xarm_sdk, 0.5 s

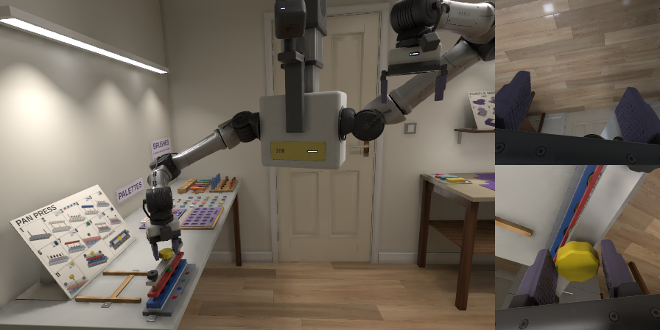R 475 -318 910, 0 0 -100, -83 55 0, 50. L 342 336 1347, 0 0 -100, 0 -100 0, 94. Base. Camera 1069 288 1333, -88 -44 -19, -44 90 -5
right.set_servo_cartesian([475.1, -318.2, 910.1, 179.9, 0.0, -123.5])
right.set_gripper_position(448)
left.set_servo_cartesian([341.7, 336.1, 1347.5, -180.0, 0.0, 0.1])
left.set_gripper_position(850)
base.move(0.0, 0.0, 0.0)

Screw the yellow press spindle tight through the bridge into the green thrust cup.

right.set_servo_cartesian([475.8, -318.5, 910.0, 179.9, 0.0, -82.4])
